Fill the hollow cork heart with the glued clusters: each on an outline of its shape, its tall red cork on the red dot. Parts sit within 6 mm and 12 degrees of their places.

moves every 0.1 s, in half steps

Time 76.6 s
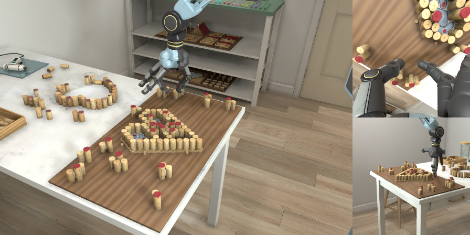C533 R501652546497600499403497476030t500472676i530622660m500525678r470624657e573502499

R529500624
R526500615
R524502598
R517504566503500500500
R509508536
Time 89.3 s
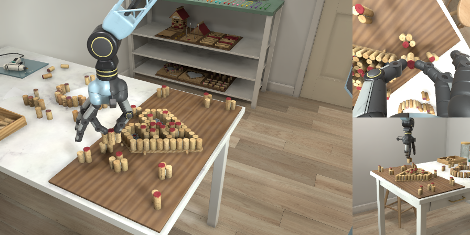C533 R454643460497600500402497480017t500478676i530598675m500518678r470597675e536490455

R586500576498572499500
R579498568498566499500
R569498562501558498500
R546502542501540498500
R524504522501520498500
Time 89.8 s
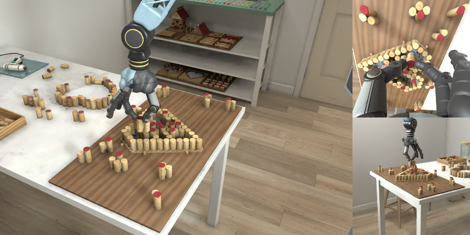C533 R473643477497600501407497536017t500478676i530595677m500518678r470595676e543481458

R510508507
R502510501
R500506500500500500500
hold
hold
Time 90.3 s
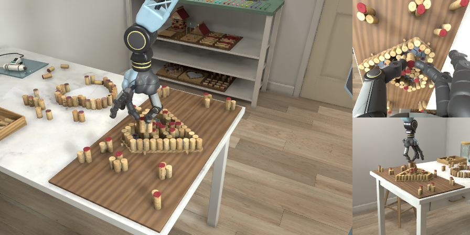C533 R475644478498600501408497539017t500478676i530595677m500518678r470595676e542482458

R498506499500500497500
R497512498
R498520499
R500522500
R502526501
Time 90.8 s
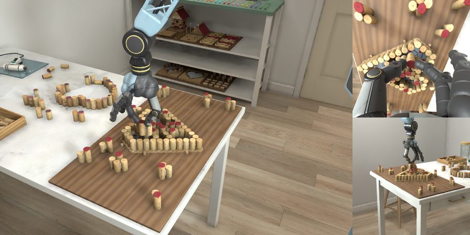C533 R474647478499600501408499539017t500478676i530595677m500518678r470595676e540485458

R502528501
R500528500500502500500
R500528500
R503530500500502500500
R503528500t500505498m500494498
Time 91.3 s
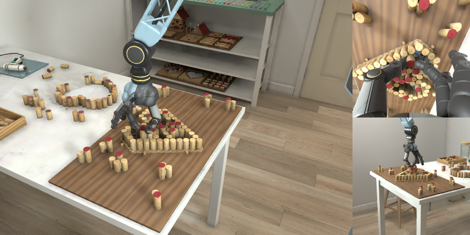C533 R474656478499600501408499540017t500478676i530595677m500518678r470595676e537491459

R501522498t500502499m500498499
R501516498t500499500m500501500
R500508500
Rt500499500
R500500500t500498500m500501500
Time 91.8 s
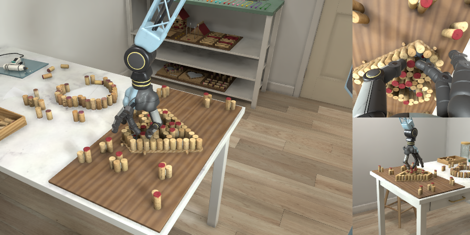C533 R475660478499600501408499540020t500477676i530595677m500520678r470595676e536494459

Rt500496500m500503500
Rt500494500i500510495m500506500r500510495
Rt500497500i500517491m500505500r500517491
R500498500i500523486m500503500r500517490
R500482500r500516489
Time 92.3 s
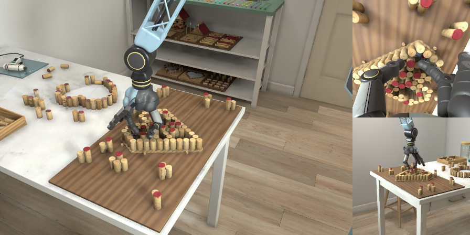C533 R475660478499600501408499540030t500472676i530611668m500525678r470610668e536494459

R502466497i500510492r500513490
R508460481500502500500i500506494r500510492
R518468461i500505496r500506495
R529480432500502500500i500503497
R542492407500504500500i500503497
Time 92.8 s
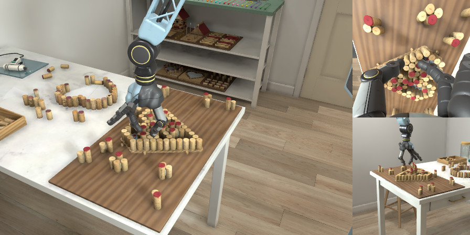C533 R480651467499600501409498542030t500472676i530619662m500526678r470624658e538484453

R548498394500506500500i500505496
R547500393500506500500i500503497
R545502399500504500500i500503497
R541502411500504500500i500505496
R529504439i500509492
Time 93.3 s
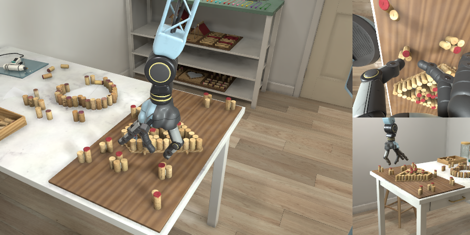C533 R491652442498600501411497546030t500472676i530618663m500526678r470624657e535475434

R515508469
R505512489i500505496
R502514497
Ri500501499
hold
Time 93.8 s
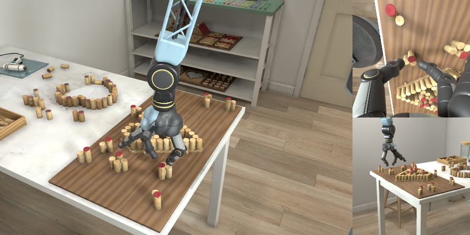C533 R493654438498600501411498546030t500472676i530625657m500526678r470624657e533476431

hold
hold
R500512500
R500522500
R499528502
R499528502t500502500m500498500
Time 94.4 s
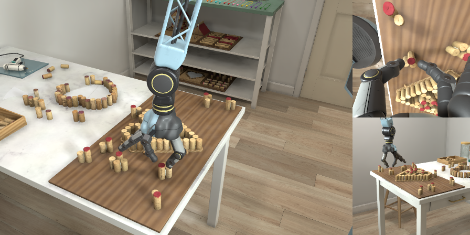C533 R493658438498600501411498546030t500472676i530625657m500526678r470624657e531479432

R500520500t500505500m500495500
R501510498
Rt500505500m500495500
R502500501t500505500m500495500
Rt500502500i500499501m500496499
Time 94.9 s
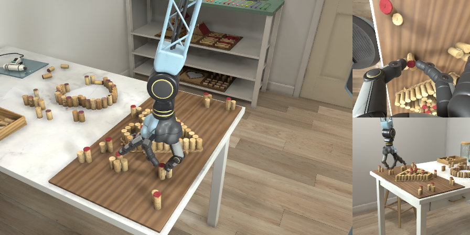C533 R493661438498600501411498546019t500478676i530625657m500520678r470624657e530482432

Rt500504498i500495504m500492497r500494505
R500498500t500505498i500493506m500491497r500493506
R500482500t500506498i500493506m500491497r500492506
R500462500i500492506r500492506
R504438505500494500500i500492506r500492506
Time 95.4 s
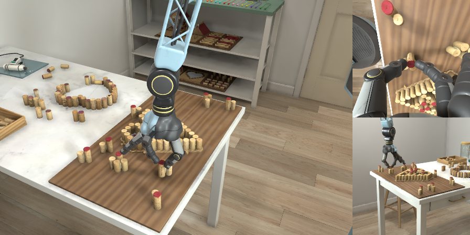C533 R492658438498600501411498546016t500478676i530618663m500518678r470616664e532478431

R506422512500486500500i500492506r500492505e550438516
R515432528500468500500i500492505r500492505e556448542
R525454545500448500500i500492505r500492505
R530478558500434500500r500492505
R534494563500426500500i500494503r500492504
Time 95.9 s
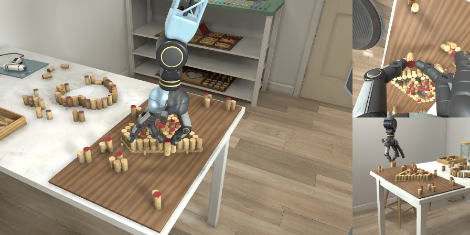C533 R498642447497600501401497510016t500479676i530605672m500518678r470603673e545467443

R535500564498424499500
R534500566498424499500
R534500566500424500500i500496502r500497501
R535500564500424500500
R535500564500424500500i500496502r500498501
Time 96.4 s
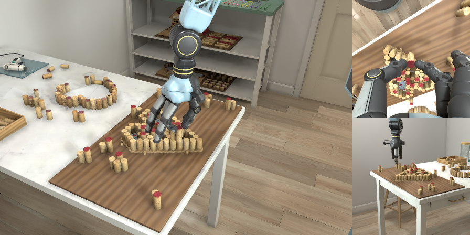C533 R506642463498600499415497447016t500479676i530599675m500518678r470596676e560470467

R532500565500424500500
R531502559500430500500
R528504550500440500500
R520514534500458500500
R510526520500478500500
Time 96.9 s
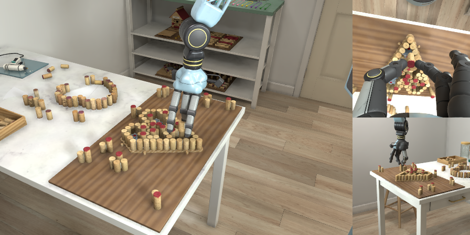C533 R515644479499600497466497406016t500479676i530596676m500518678r470595676e575475485

R503526507500492500500
R500520500e491516506
R501510498e493508503
R500504500e496502499
Re498500499
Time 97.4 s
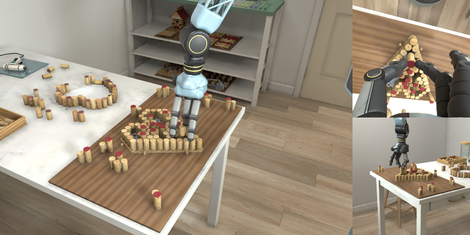C533 R515648480499600497470497405016t500479676i530596676m500518678r470595676e574479487

hold
hold
R501506498503500500500
R501510498
R500514497
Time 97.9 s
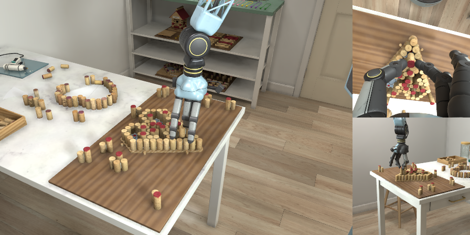C533 R515649480500600498470498405016t500479676i530596676m500518678r470595676e572479486

R500516500
R501522498
R501526498
R503530500502498501500
R503528500t500505498i500499500m500494498
